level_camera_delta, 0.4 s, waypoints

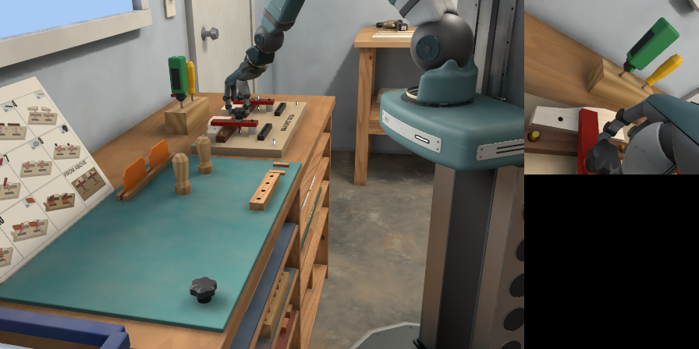R -79 390 1394, 0 100 0, -70 0 71, 14, tips 3 26 125, 27 67 126, 7 44 70. Base. Camera 1284, -1 39 92, 100 3 0

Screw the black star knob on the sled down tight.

R501500500500500500490t518515495i490485495m500500500 B500500500
